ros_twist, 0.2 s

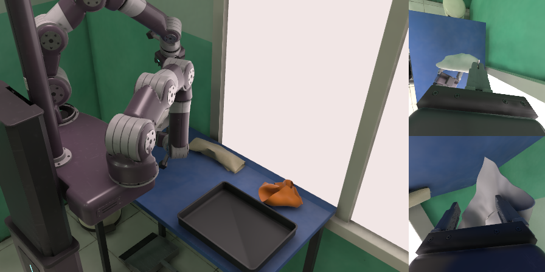R 432 118 98, 45 82 -36, -78 55 29, 81. L 474 123 345, 27 37 -89, 96 -16 22, 2. Base. Camera -444 -913 1041, 60 56 -58, 69 -72 1

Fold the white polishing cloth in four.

right_twist: {linear: {x: 0.031, y: -0.031, z: -0.014}, angular: {x: 0.02, y: 0.01, z: 0.00}}
right_gripper: {position: 0.086}
left_twist: {linear: {x: 0.000, y: 0.000, z: 0.000}, angular: {x: 0.00, y: 0.00, z: 0.00}}
left_gripper: {position: 0.005}
cmd_vel: {linear: {x: 0.000, y: 0.000}, angular: {z: 0.00}}
